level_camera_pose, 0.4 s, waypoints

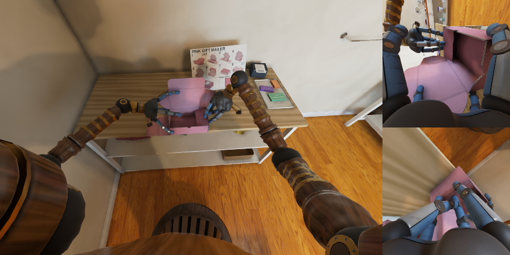R 127 718 591, -37 93 -3, -93 -37 -8, 0, tips 0 28 159, 32 5 190, -1 36 190, -33 3 190. L -95 678 581, 94 31 10, -14 68 -72, 195, tips 0 120 173, 117 0 174, 1 -118 174, -123 -3 171. Base. Head 8 55. Camera 1607, 0 82 57, 100 0 0
R532680398463593497407463492000t500500500i500500500m500500500r500500500 L476669395594531510486568428195t500500500i500500500m500500500r500500500 B500500500 E500500

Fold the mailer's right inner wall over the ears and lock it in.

R531680398490599500401490499000t500501499i501500500m500496499 L476670395595531510486567427195t500497502r503504502 E501500
